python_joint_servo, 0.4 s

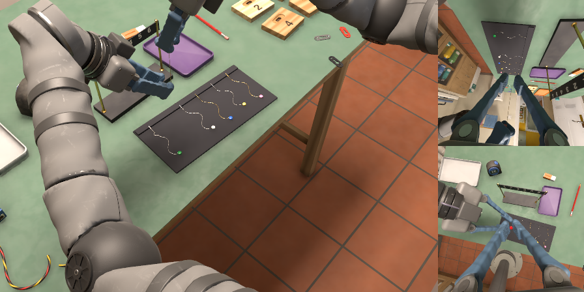R joints 62 15 -43 97 97 -138 87, 625 -63 233, 40 13 -91, 31 -95 0, 6. L joints 64 9 -47 56 -131 108 78, 631 -37 138, -15 -63 -77, 97 -23 -1, 14. Camera 176 349 748, 38 -46 -80, -77 -64 1
right.servo_j([1.078, 0.268, -0.747, 1.701, 1.691, -2.416, 1.515])
right.gripper.move(0.006)
left.servo_j([1.117, 0.150, -0.817, 0.977, -2.283, 1.881, 1.368])
left.gripper.move(0.014)

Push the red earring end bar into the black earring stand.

right.gripper.move(0.000)
left.servo_j([1.117, 0.148, -0.816, 0.974, -2.282, 1.880, 1.368])
